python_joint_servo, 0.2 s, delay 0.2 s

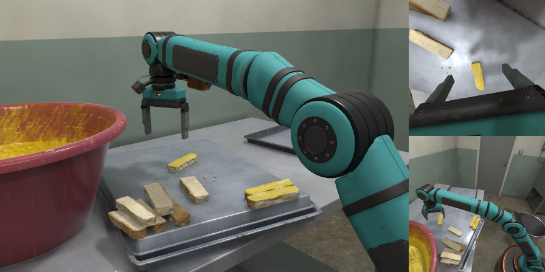R joints -43 33 49 0 97 64, 723 618 179, -1 0 -100, 36 93 0, 110. Camera -231 387 442, 95 12 -27, 12 -99 -3
arm.servo_j([-0.750, 0.581, 0.857, 0.004, 1.701, 1.118])
arm.gripper.move(0.110)

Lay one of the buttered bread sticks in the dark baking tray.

arm.servo_j([-0.741, 0.579, 0.876, 0.000, 1.677, 1.109])
arm.gripper.move(0.070)
